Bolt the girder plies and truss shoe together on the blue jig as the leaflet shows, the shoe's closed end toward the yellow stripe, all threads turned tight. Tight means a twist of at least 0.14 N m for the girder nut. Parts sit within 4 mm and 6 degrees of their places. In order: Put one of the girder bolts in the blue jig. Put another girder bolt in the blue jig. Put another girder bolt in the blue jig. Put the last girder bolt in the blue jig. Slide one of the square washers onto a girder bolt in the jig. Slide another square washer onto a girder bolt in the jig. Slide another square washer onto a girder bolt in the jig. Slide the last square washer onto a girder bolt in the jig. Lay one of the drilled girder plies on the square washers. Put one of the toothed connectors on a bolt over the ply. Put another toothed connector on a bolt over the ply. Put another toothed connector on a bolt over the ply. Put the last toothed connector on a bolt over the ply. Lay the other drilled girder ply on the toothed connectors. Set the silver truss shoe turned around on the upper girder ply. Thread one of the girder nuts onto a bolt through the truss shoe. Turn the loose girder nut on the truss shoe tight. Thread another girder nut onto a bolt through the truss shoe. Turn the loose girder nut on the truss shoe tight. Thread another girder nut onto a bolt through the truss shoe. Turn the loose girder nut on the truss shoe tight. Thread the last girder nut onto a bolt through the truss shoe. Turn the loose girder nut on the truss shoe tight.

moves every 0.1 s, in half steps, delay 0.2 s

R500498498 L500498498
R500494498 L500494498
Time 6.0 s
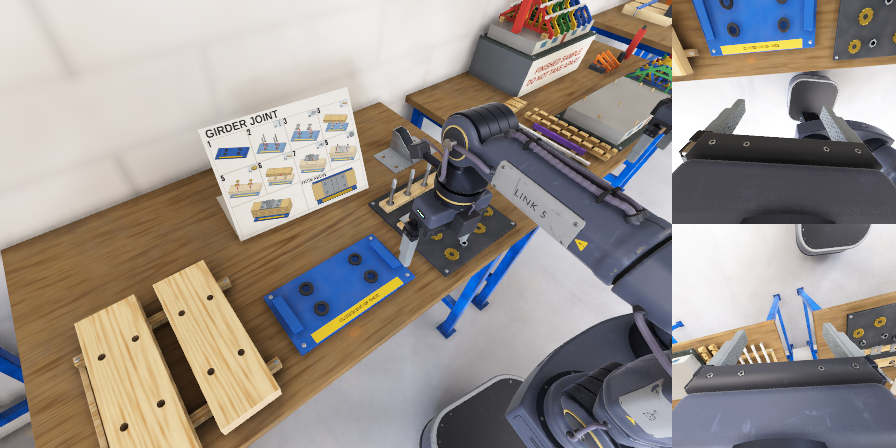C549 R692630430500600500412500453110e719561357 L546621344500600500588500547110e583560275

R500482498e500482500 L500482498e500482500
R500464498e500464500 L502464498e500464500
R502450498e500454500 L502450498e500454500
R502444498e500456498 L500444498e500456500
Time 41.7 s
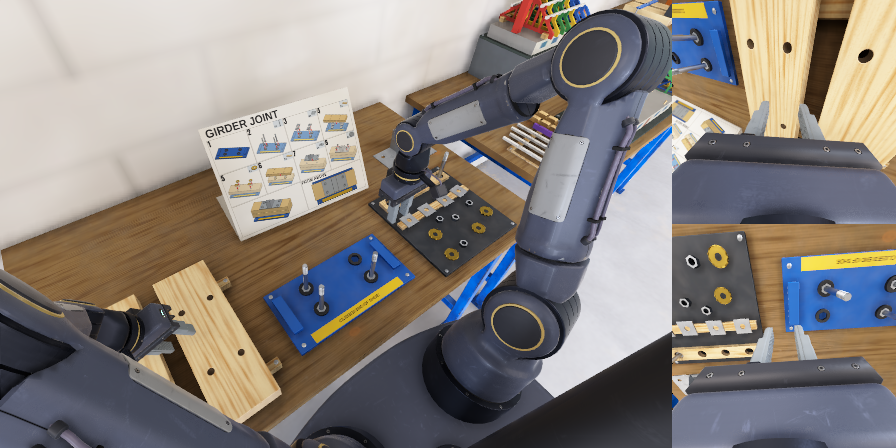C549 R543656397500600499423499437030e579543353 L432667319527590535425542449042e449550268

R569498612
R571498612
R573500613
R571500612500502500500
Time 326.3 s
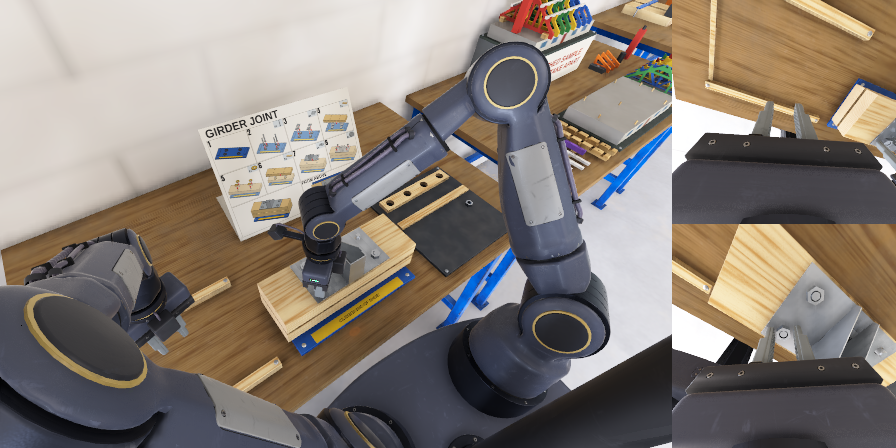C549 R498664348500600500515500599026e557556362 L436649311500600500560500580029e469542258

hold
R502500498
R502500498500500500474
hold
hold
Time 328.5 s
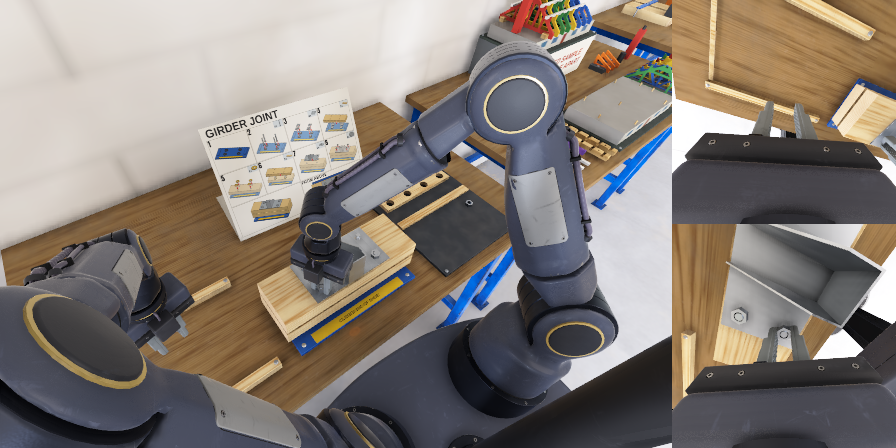C549 R498664348500600500587500451018e551548343 L436649311500600500560500580029e469542258

R502500498500604498500
R504500499500606500500
R504500499500606500500e483500455
R504500499500608500500
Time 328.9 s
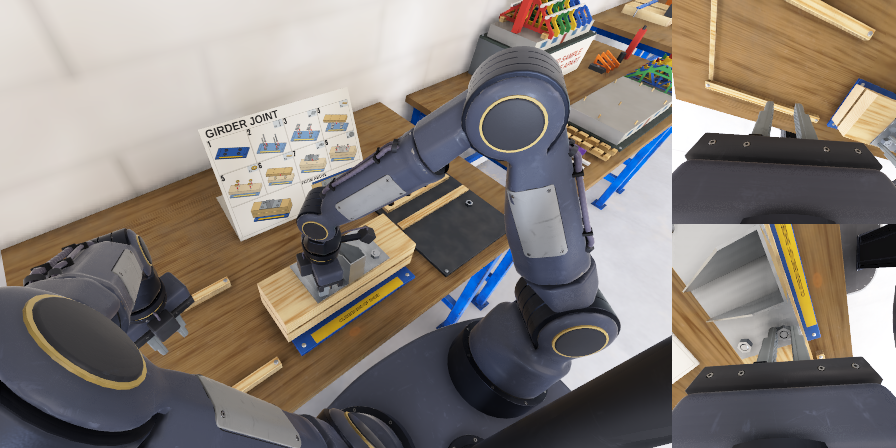C549 R498665348500600500528500404018e548547335 L436649311500600500560500580029e469542258

R502500498500606500500
R504500499500608500500
R504500499498608500500
R504500499498606500500e479510452
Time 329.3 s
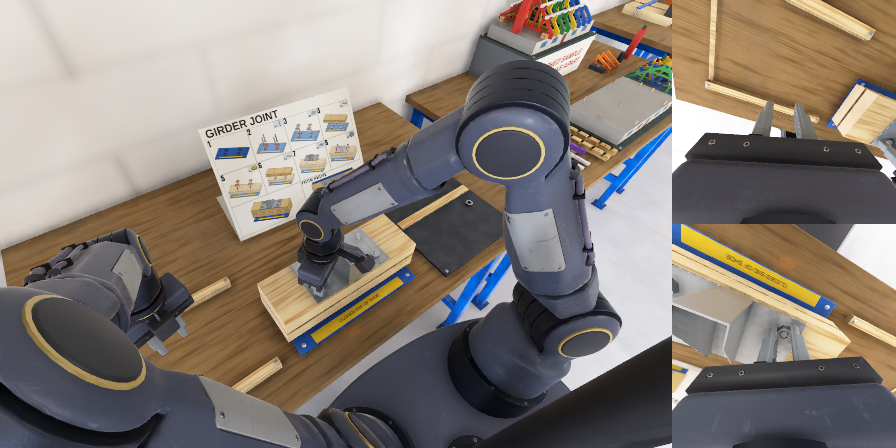C549 R498665348500600500453500412018e545547325 L436649311500600500560500580029e469542258

R502500498500604500500
R502500498500608500500
R502500498500602500500
R502500498500594500500
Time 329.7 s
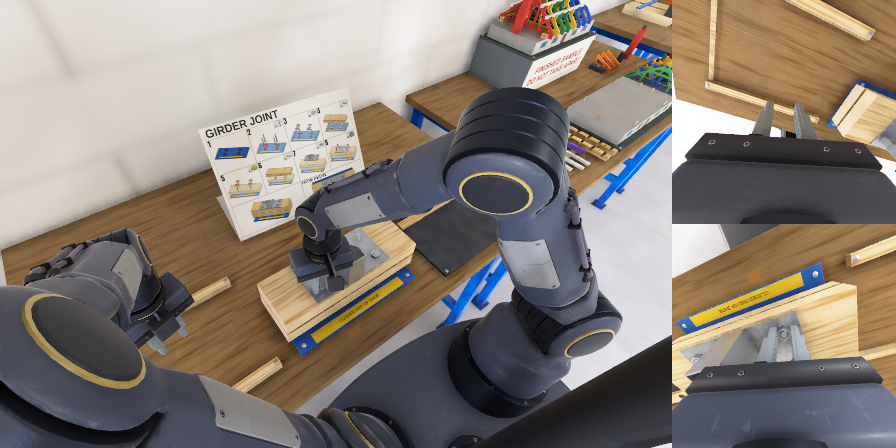C549 R498665348500600500405500470018e541549315 L436649311500600500560500580029e469542258

R502500500500582500500
R504500503500574500500
R504500501500566500500
R504500499500556500500
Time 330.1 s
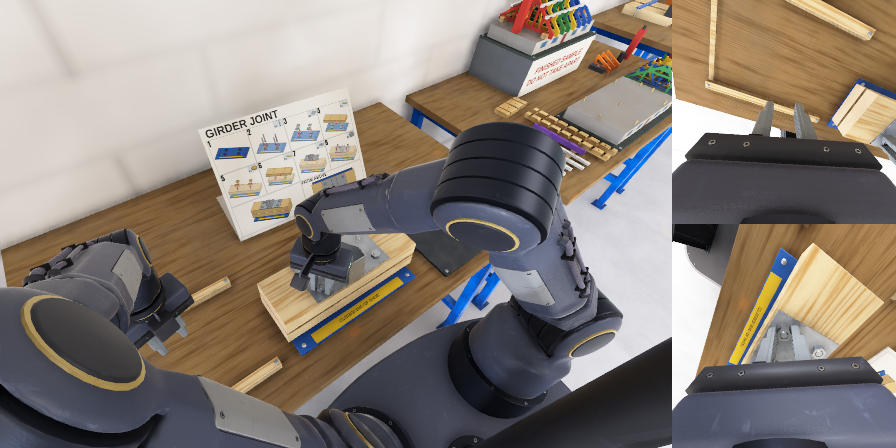C549 R498665348500600500406500535021e537552307 L436649310500600500560500580029e469542258

R502500498500540500500
R504500501500518500500
hold
hold
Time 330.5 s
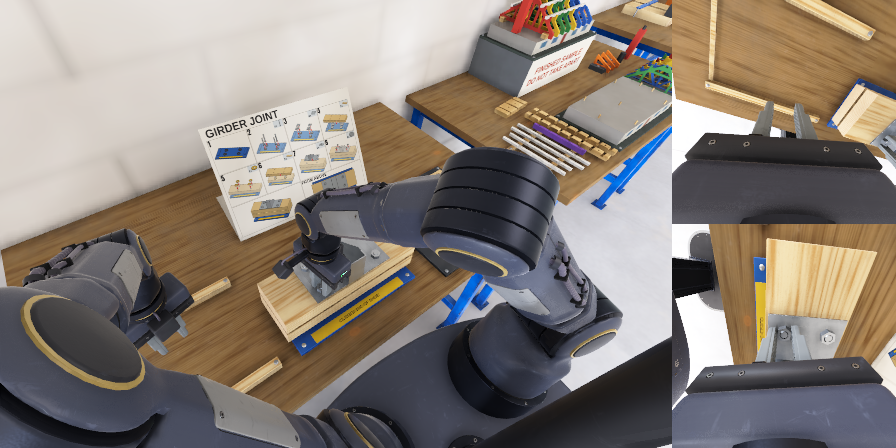C549 R498665348500600500427500569021e536554303 L436649311500600500560500580029e469542258

R504500499500500500510
R504500499500500500509
hold
hold
R502498500
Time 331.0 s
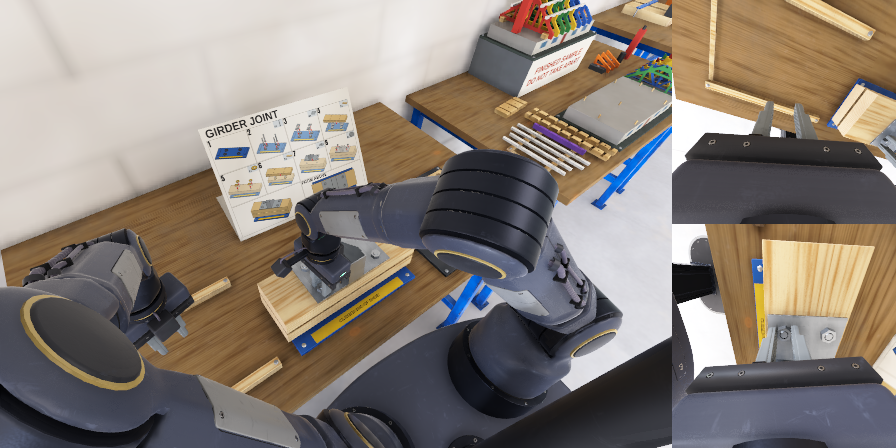C549 R498665348500600500429500570021e535554303 L436649311500600500560500580029e469542258

hold
R502490500e502502490
R502476500e508496487
R502448498
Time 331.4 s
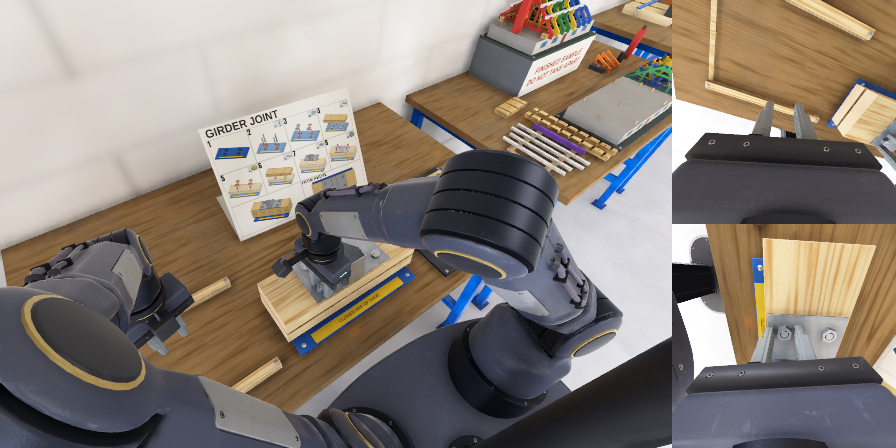C549 R498665348500600500429500570029e535554303 L436649311500600500560500580029e469542258

R502414498
R518406515500490500500
R548422542500474500500
R574450570500458500500
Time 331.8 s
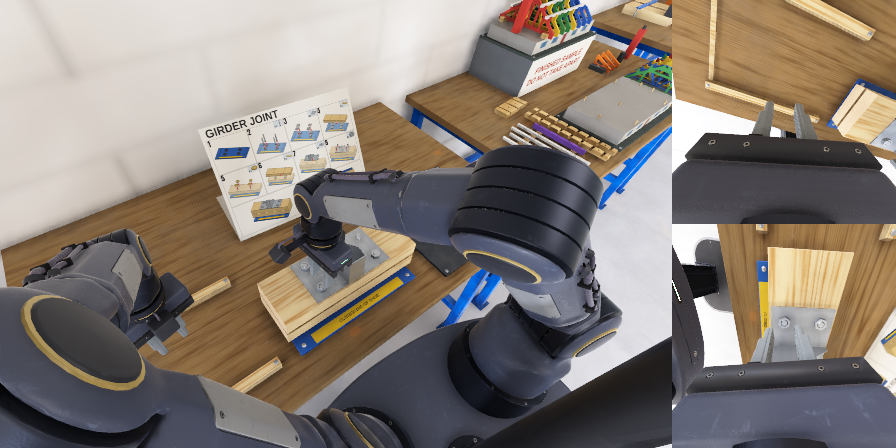C549 R498652348500600500428500570029e541551300 L436649311500600500560500580029e469542258

R592478585500448500500
R601494593500442500500
R605498593500440500500e552476579
R603500591502440498500
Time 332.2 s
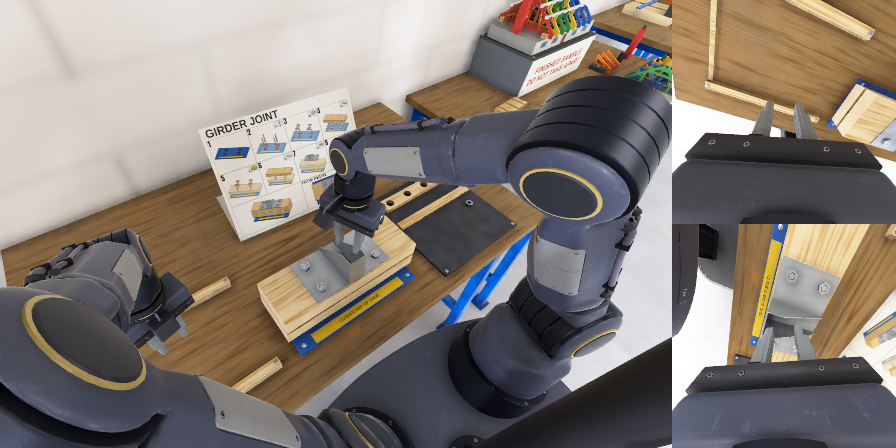C549 R513643363500600500410500544029e553542310 L436649311500600500560500580029e469542258

R601500589502440498500
R601498589500442500500
R603498589500442500500
R605500589502440498500
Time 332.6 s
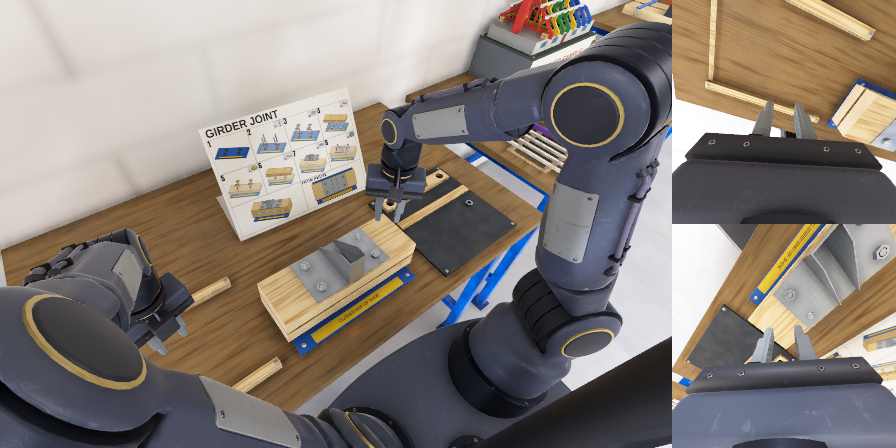C549 R534643383500600500400500502029e565538326 L436649311500600500560500580029e469542258

R606500587502440498500
R606498585500440500500
R608498588500440500500e534516556
R608500586502440500500e528518555
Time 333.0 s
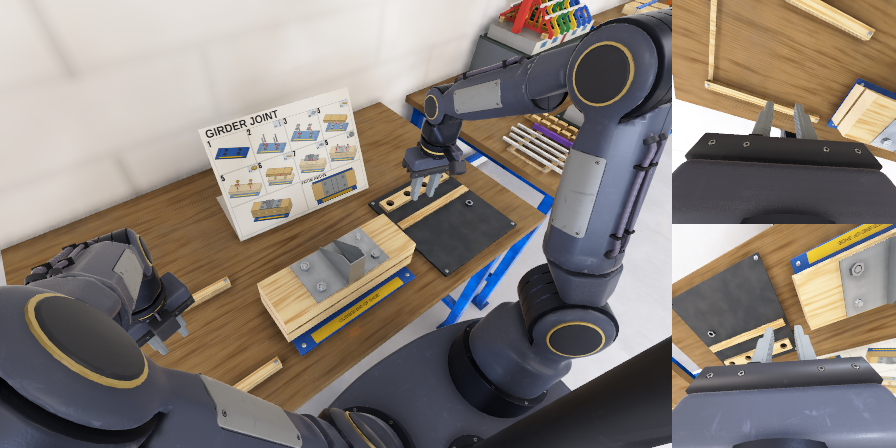C549 R556643401500600500408500461029e577538340 L436649311500600500560500580029e469542258

R605500581502442500500e526522555
R608506584502438500500
R605520579500434498500
R601542577500426498500
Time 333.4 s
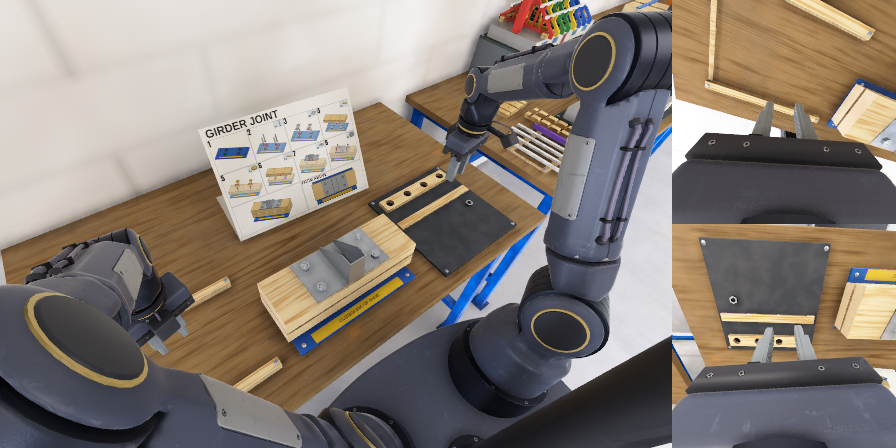C549 R578643419499600500433499426029e584542352 L436649311500600500560500580029e469541258

R589566567502422500500
R569592551502422500500
R547610534502424500500
R527616518502432500500
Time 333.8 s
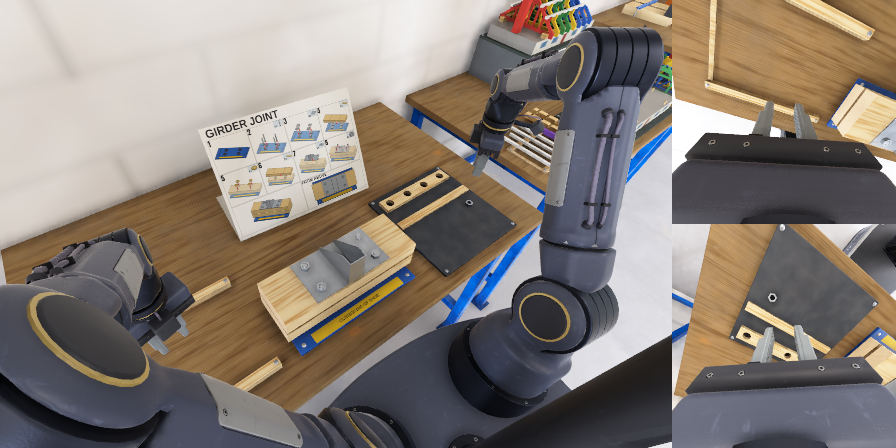C549 R598654435500600499480499402029e590551368 L436649311500600500560500580029e469542258

R513604508502446500500
R502580500502462500500
R498552498502476500500e496528524
R498526498502488500500e494516513
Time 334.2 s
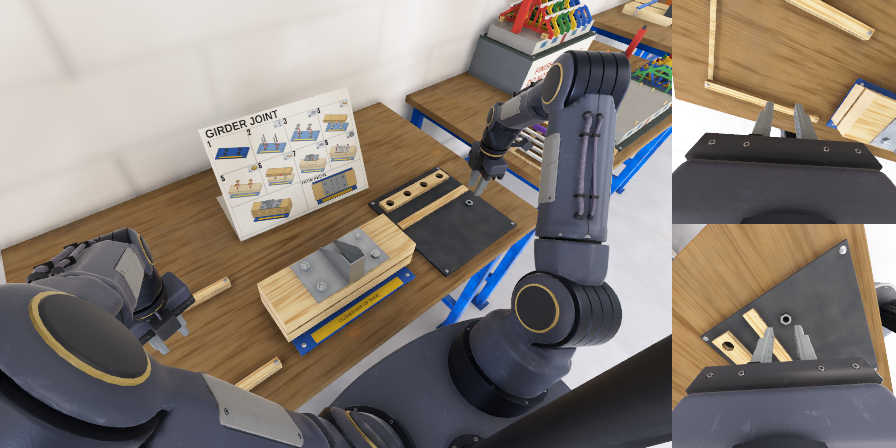C549 R603676439500600499524499403029e595564380 L437649311500600500560500580029e469542258

hold
R500500498
R500498498500500500500
hold
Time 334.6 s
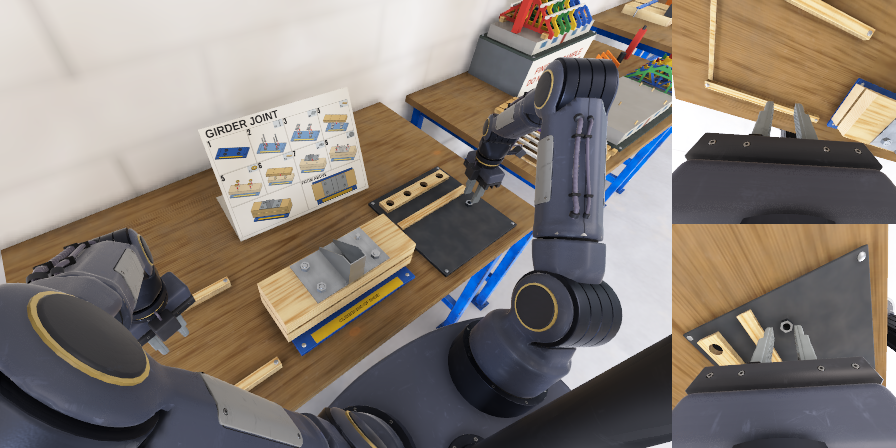C549 R603682439500600500532500405029e595568384 L437649311500600500560500580029e469542258

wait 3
R499498496
hold
R498498498
hold
hold
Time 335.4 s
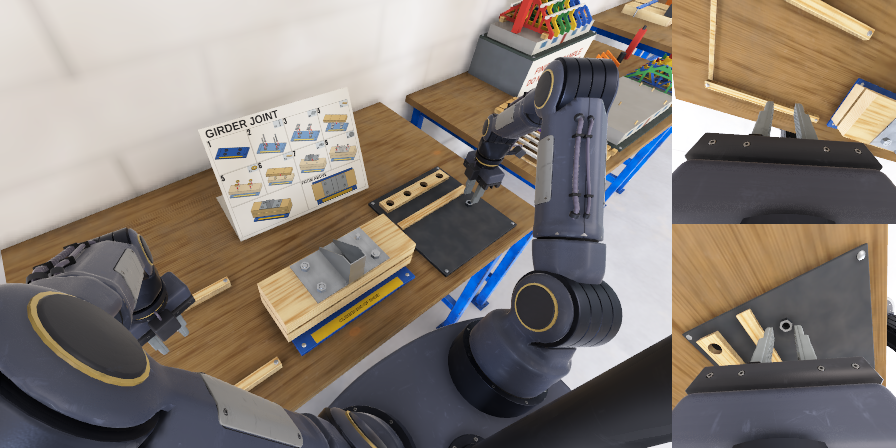C549 R603682439500600500532500405029e595568383 L437649311500600500560500580029e469542258

R501502496500506500500
R503508496500516500500
R503516494500526500500
R503522494500530500500
R503522494500522500500
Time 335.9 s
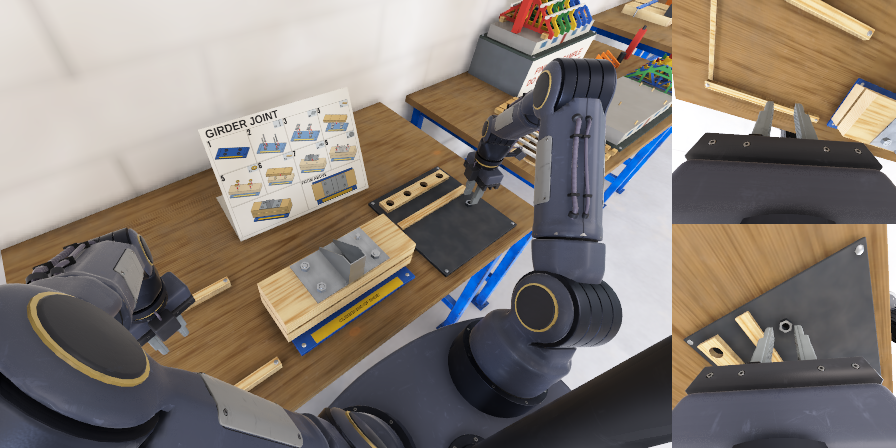C549 R603683439500600500525500403029e595568384 L437649311500600500560500580029e469542258

R503518496
R500512498
R500506498
hold
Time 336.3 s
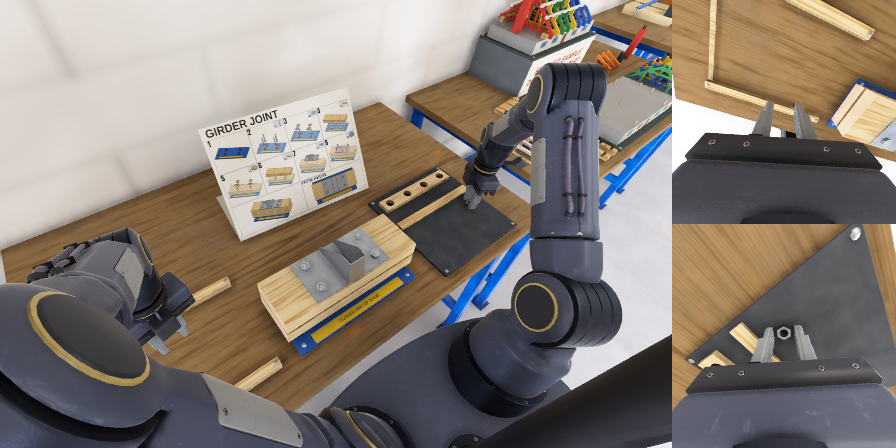C549 R603687438500600500512500401029e594571386 L437649311500600500560500580029e469542258

hold
hold
R500498500500500500471
hold
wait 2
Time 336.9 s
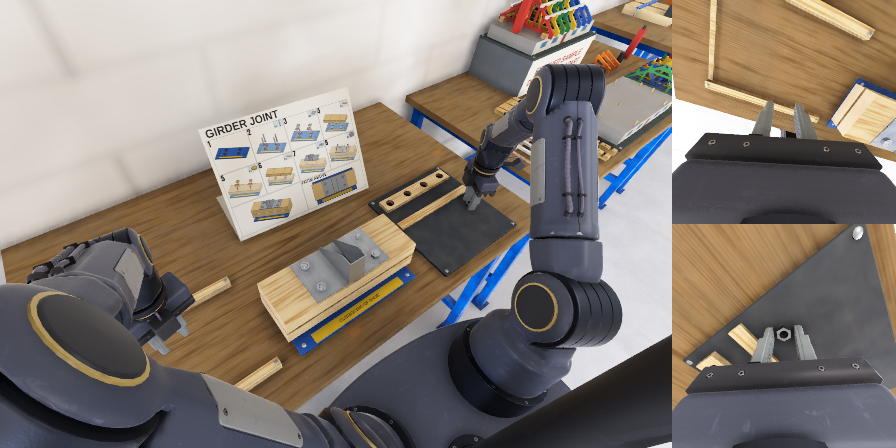C549 R603688438500600500512500401029e594571386 L437649311500600500560500580029e469542258

hold
hold
R500490498500496500500
R499478496500488500500
R495454495502474500500
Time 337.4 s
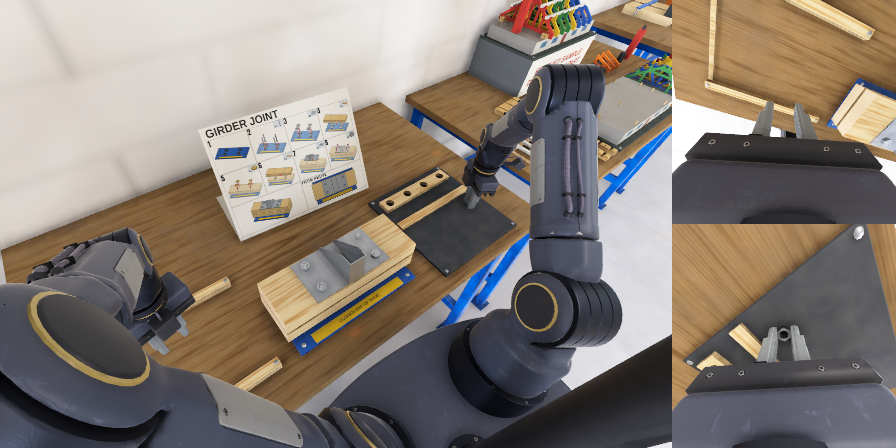C549 R603688438500600500513500401018e594571386 L437649311500600500560500580029e469542258

R491428493500456500500
R482408487500440500500
R471404477500430500500
R458414469500426500500
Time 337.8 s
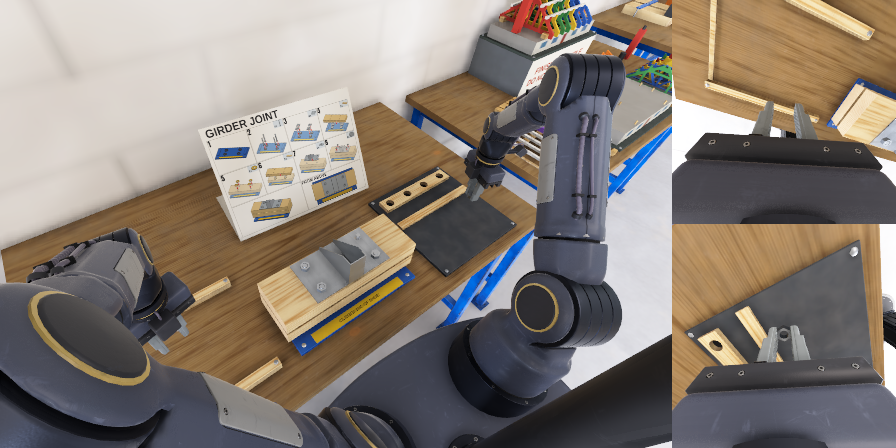C549 R602677437500600500536500407018e595566382 L437649311500600500560500580029e469542258

R445426463500424500500
R432442455500424500500
R421454449500424500500e493466456
R410468441498426500500
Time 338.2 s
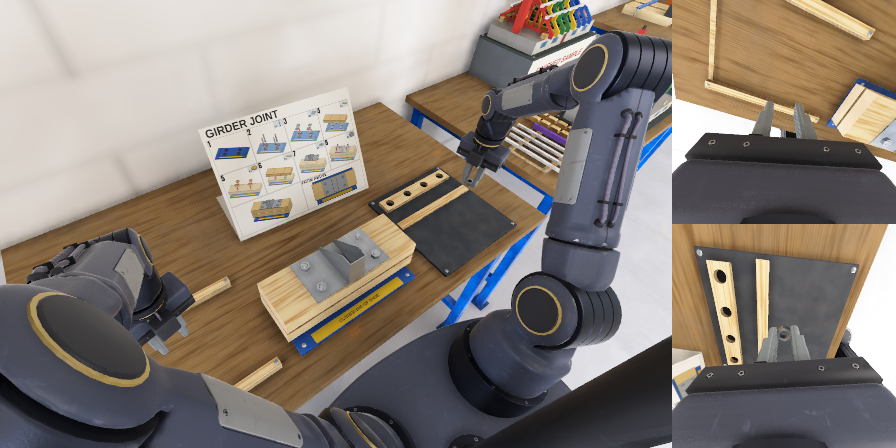C549 R592660431500600501579500439018e598554370 L437649311500600500560500580029e469542258

R403480436498428500500
R397490431500428500500
R392496428500426500500
R390498426500428500500
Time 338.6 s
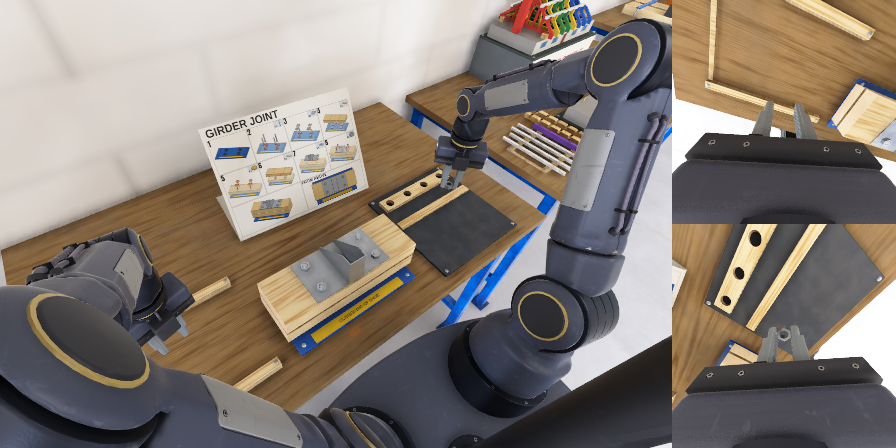C549 R573654419500600500599500488018e597548362 L436649311500600500560500580029e469542258

R393500431500432502500
R393500431500432502500
R394500429498430500500
R392498428498430500500e451504504
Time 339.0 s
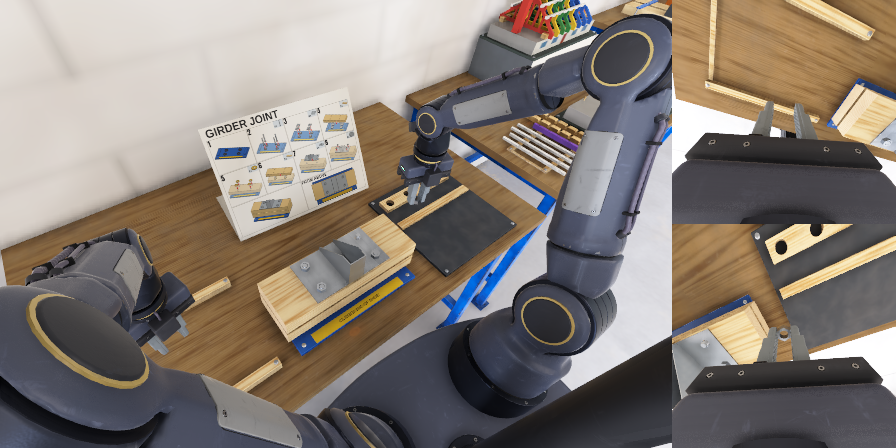C549 R550654404500600500592500539018e592546359 L436649311500600500560500580029e469542258

R395498431500432502500e452508511
R405502436500438502500e464518525
R423508447500448502500e474528536
R449514466500466502500e480528535
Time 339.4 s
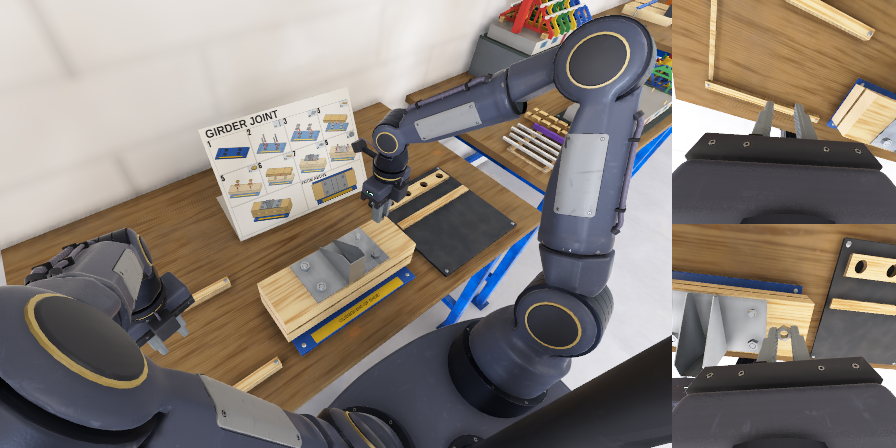C549 R527654389500600500561500579018e583547360 L436649311500600500560500580029e469542258

R475518482500484502500e488522526
R493518493500494500500e493516517
hold
R502502500
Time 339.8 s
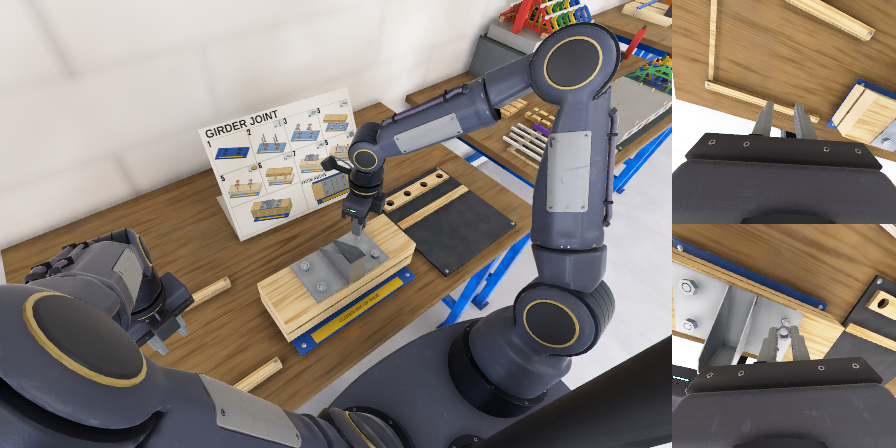C549 R518657383500600500543500590018e579551367 L436649311500600500560500580029e469541258

hold
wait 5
R504498499
hold
hold
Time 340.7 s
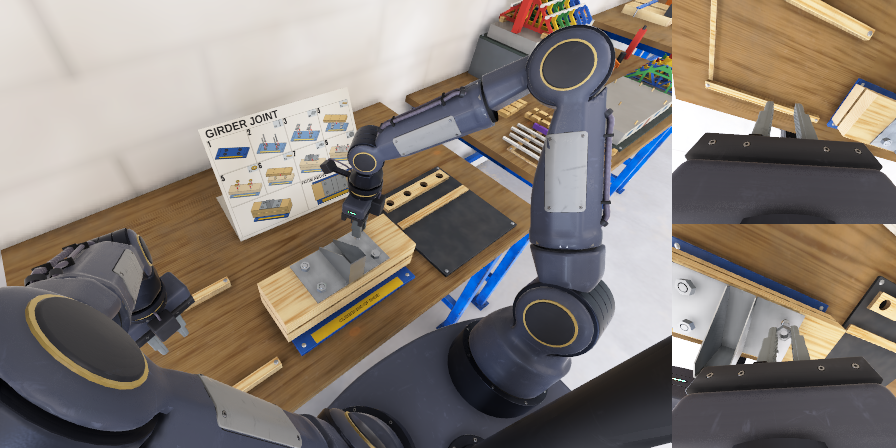C549 R518658383500600500542500591018e579553368 L436649311500600500560500580029e469542258

hold
R500506500
R500514502
R502518502
R502518502
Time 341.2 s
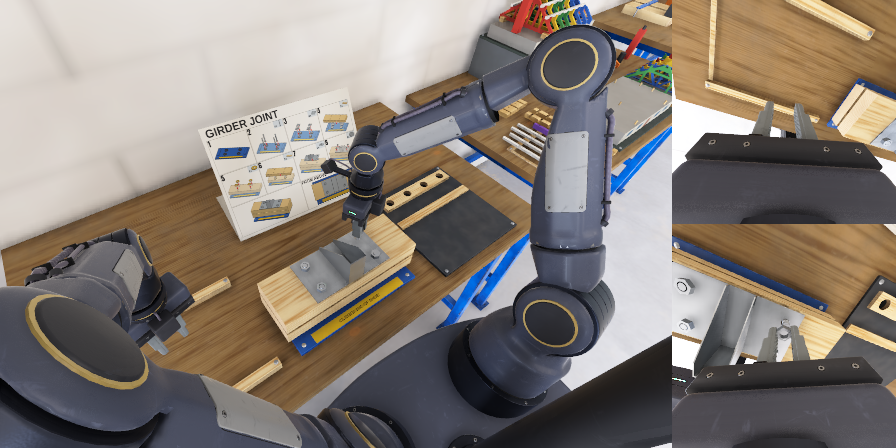C549 R518659383500600500542500591018e578553368 L436649311500600500560500580029e469542258

R502512500
R502508498500508500500
R501504496500546502500
R501504496500590502500
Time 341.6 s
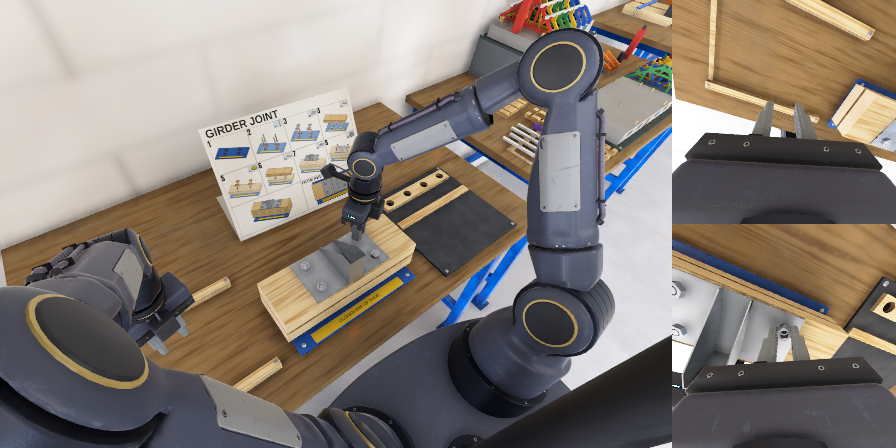C549 R518662384500600500542500591018e577554370 L436649311500600500560500580029e469542258

R501504496500612500500
R501504496500618500500
R501504496500616500500
R501504496500616502500e472488473
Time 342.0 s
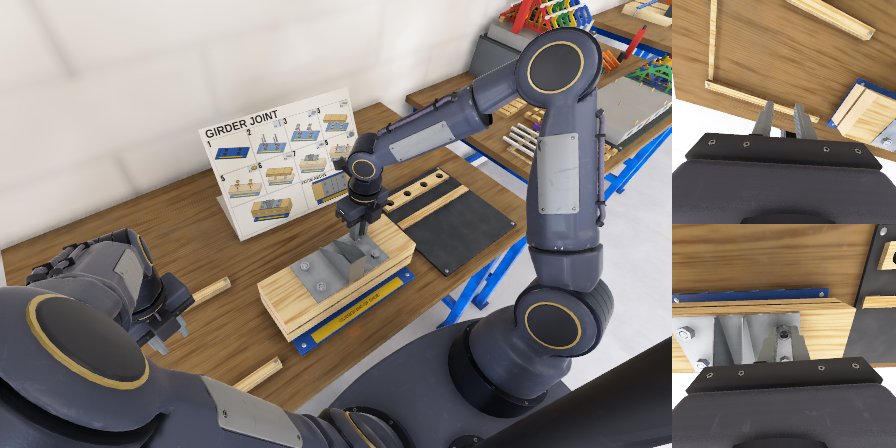C549 R518663384500600500582500557018e574552367 L436649311500600500560500580029e469542258

R500504498500616502500
R500504498498618502500
R500504498498618500500
R500504498500616500500
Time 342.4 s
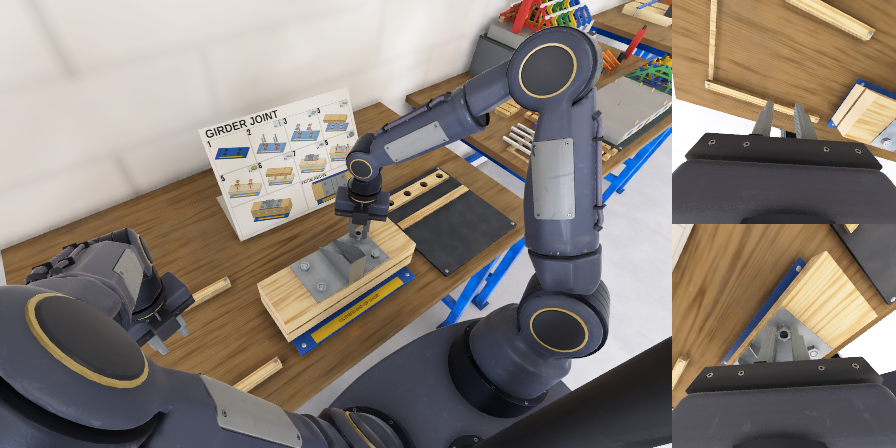C549 R517663384500600501597500478018e569550361 L436649311500600500560500580029e469542258

R501504496500616500500
R500504498500618500500e465494468
R500504498500616500500
R500504498500618502500
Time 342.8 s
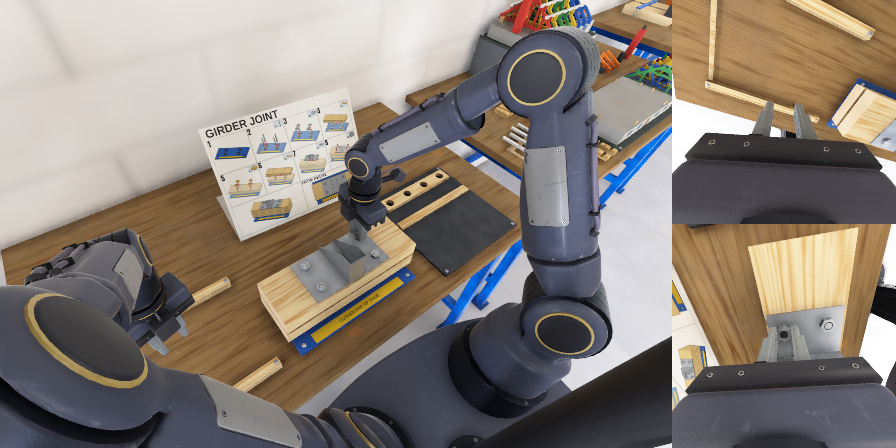C549 R517663384500600500548500412018e564548355 L436649311500600500560500580029e469542258

R500504498500618502500
R502504498500616502500
R502504498500618500500e461504466
R502504498498616500500
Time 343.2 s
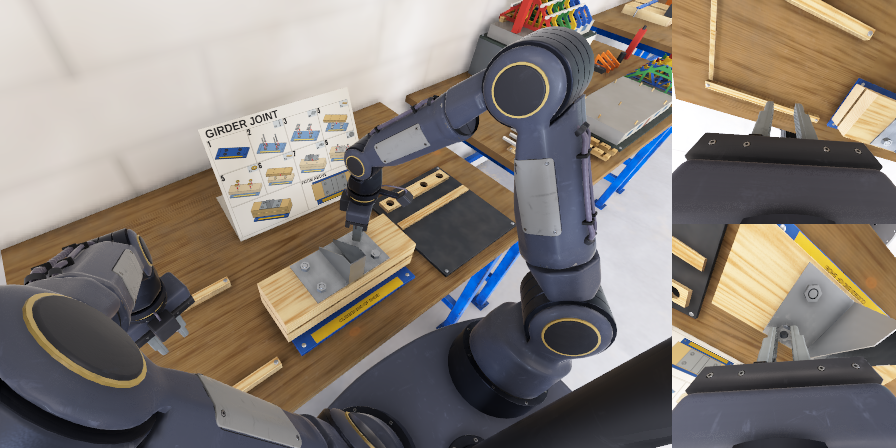C549 R517663384500600501468501405018e558547349 L436649311500600500560500580029e469541258

R502504498500620502500
R502504498500620502500
R502504498500616500500e457514463
R502504498500618500500
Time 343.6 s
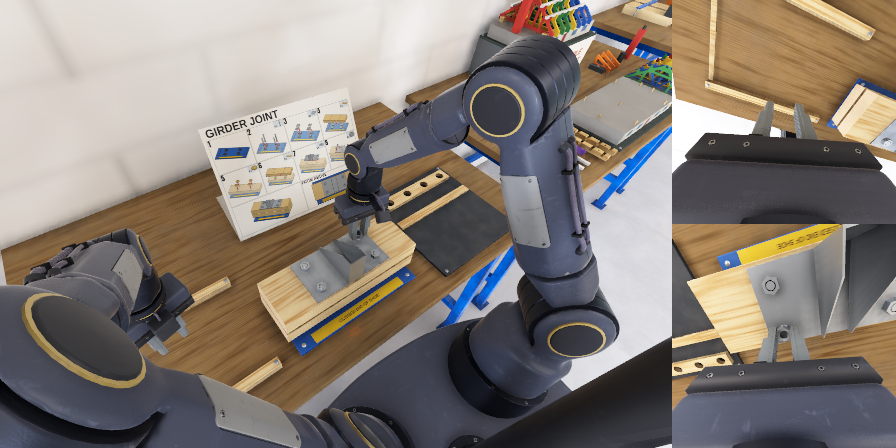C549 R517663384500600500408500462018e551547341 L436649311500600500560500580029e469541258

R502504498500616500500
R502504498500618502500
R502504498500618502500
R503504496500618500500e454528460
